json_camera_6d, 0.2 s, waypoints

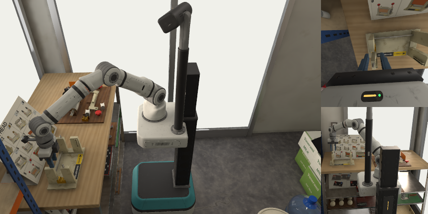R -506 258 1174, -2 79 61, -6 -61 79, 33. Base. Camera 1099, 1 -78 -62
{"arm": {"position": [-0.506, 0.258, 1.174], "rotation": [-0.998, 0.021, -0.065, -0.064, -0.611, 0.789], "gripper": 0.033}, "base": [0.000, 0.000, 0.000]}

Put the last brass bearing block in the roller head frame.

{"arm": {"position": [-0.504, 0.210, 1.207], "rotation": [-0.988, -0.050, -0.149, -0.098, -0.547, 0.831], "gripper": 0.036}, "base": [0.000, 0.000, -0.001]}
